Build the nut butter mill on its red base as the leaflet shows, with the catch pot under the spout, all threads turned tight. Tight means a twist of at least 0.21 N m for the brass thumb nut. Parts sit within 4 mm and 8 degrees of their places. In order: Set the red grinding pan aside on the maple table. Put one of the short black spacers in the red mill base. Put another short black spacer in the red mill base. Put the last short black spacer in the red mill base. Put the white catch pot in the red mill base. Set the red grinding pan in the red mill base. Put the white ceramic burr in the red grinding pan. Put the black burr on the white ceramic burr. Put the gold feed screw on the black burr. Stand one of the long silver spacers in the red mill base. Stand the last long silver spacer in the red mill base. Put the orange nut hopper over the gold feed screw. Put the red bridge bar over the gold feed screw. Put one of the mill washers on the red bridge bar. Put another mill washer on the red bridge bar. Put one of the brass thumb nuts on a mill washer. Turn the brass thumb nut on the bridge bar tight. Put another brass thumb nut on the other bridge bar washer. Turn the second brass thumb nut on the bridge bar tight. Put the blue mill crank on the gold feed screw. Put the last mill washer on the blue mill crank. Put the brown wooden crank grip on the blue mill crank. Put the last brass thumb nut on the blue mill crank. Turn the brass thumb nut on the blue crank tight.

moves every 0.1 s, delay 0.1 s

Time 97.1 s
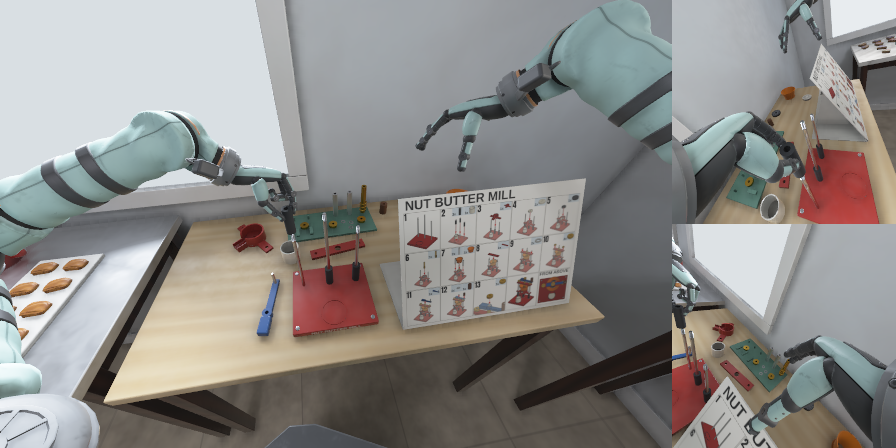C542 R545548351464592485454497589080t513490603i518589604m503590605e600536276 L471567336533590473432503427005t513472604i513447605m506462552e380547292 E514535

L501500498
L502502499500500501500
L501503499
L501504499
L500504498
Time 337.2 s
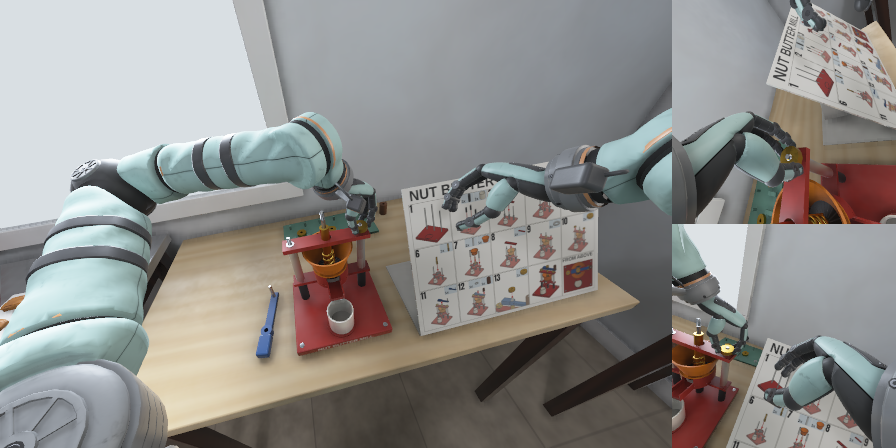C539 R539554319451586514497482598026t513520605i520559605m506559605e612539239 L504569337500600499432499426019t514479604i520447605m502447605e414535322 E528529

L499498499500525500500
L498498500500524499500
L499498499500522499500t498472488i496518492
L499498499500514500500t497469486i494520491m501511495
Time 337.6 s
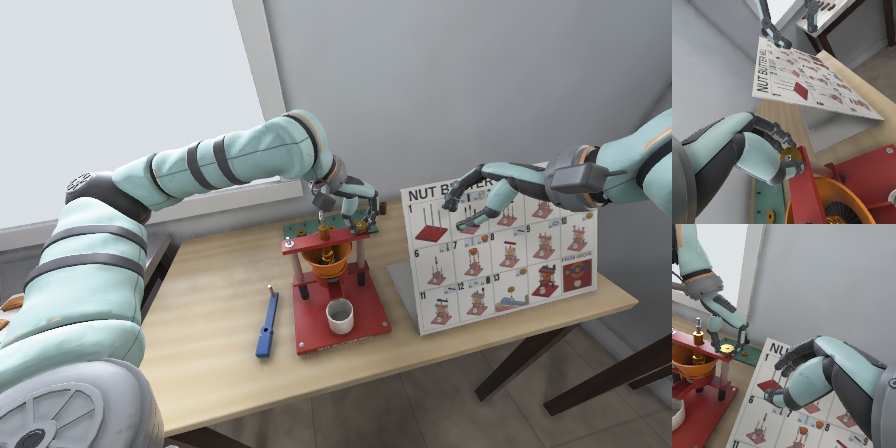C539 R539554319451586514497482598026t513520605i520559605m506559605e612539239 L504569336500600500409500459017t518477604i523449605m503447605e410540321 E528529

Lt496469486i495521490
Lt495469486
hold
Lt498477491i500517493m501509496
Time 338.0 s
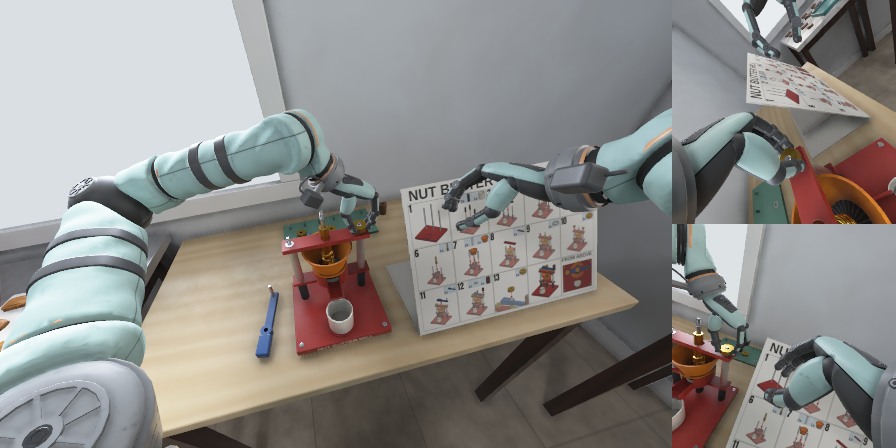C539 R538554319451586514497482598026t513520605i520559605m506559605e612539239 L504569336500600499406500467018t518477604i516448605m503447605e409540322 E528529

Lt499492498i501506498m500503499
Lt501500500i501500500m500499500
Lt500501500i501499500
L499499500t500501500i500499500m500498500
